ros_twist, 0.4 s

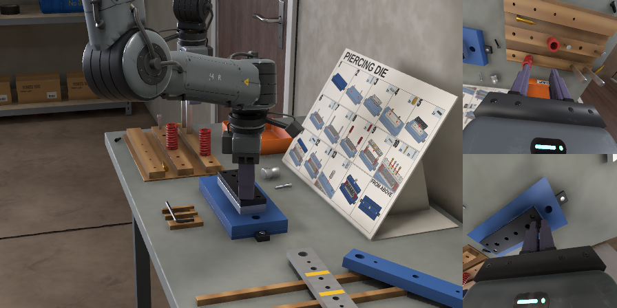R 333 -72 72, 0 0 -100, -37 -93 0, 8. L 322 301 154, 0 0 -100, 0 100 0, 40. Base. Camera -58 -1219 605, 28 89 -35, 96 -29 1

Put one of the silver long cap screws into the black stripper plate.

right_twist: {linear: {x: 0.001, y: -0.002, z: 0.000}, angular: {x: 0.00, y: 0.01, z: -2.11}}
right_gripper: {position: 0.000}
left_twist: {linear: {x: 0.000, y: 0.000, z: 0.000}, angular: {x: 0.00, y: 0.00, z: 0.00}}
left_gripper: {position: 0.040}
cmd_vel: {linear: {x: 0.000, y: 0.000}, angular: {z: 0.000}}
